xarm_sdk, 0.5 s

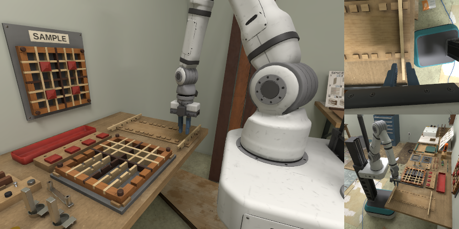R 343 -185 66, 1 0 -100, -99 10 -1, 19. Base. Camera 163 481 361, 31 -90 -31, -94 -33 1
arm.set_servo_cartesian([342.5, -185.3, 65.8, -179.6, 0.0, -95.8])
arm.set_gripper_position(145)
base.move(0.0, 0.0, 0.0)

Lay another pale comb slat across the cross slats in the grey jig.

arm.set_servo_cartesian([338.7, -191.1, 58.6, -179.8, 0.1, -97.9])
